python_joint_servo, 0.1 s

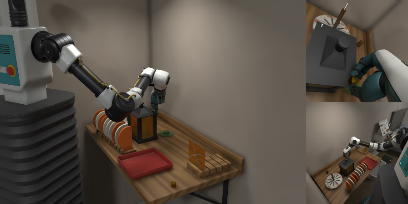R joints 9 44 102 63 -75 -27, 461 -375 170, -1 0 -100, 81 59 -1, 15, tips 13 32 124, 24 61 125, 6 62 125, -10 41 61, -21 40 55. Torso joints 450. Base. Camera -804 -1035 666, 84 45 -30, 47 -88 -1
arm.servo_j([0.162, 0.767, 1.783, 1.092, -1.314, -0.470])
arm.gripper.move(0.015)
arm.move_thumb(0.013, 0.032, 0.124)
arm.move_index(0.024, 0.061, 0.125)
arm.move_middle(0.006, 0.062, 0.125)
arm.move_ring(-0.010, 0.041, 0.061)
arm.move_little(-0.021, 0.040, 0.055)
torso.move(0.450)
base.move(0.000, 0.000, 0.000)

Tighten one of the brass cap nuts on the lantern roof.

arm.servo_j([0.068, 0.689, 1.916, 0.710, -1.258, 0.035])
arm.gripper.move(0.000)
arm.move_thumb(0.016, 0.042, 0.122)
arm.move_index(0.023, 0.056, 0.124)
arm.move_middle(0.006, 0.057, 0.123)
arm.move_ring(-0.010, 0.041, 0.059)
arm.move_little(-0.021, 0.040, 0.053)
